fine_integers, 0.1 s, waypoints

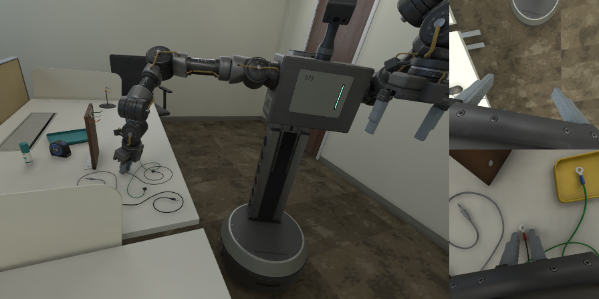R 248 -744 15, -10 -29 -95, -94 33 0, 19. L 544 12 413, 0 0 -100, 0 100 0, 110. Camera 1007 -397 549, -89 5 -45, -1 99 13
24840,-74435,1452,16644,-23418,2605,1937,54404,1177,41311,-2,-31416,-2,11000

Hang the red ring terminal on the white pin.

24845,-74459,1417,16812,-23405,2610,34,54390,1182,41286,111,-31415,-3,11000
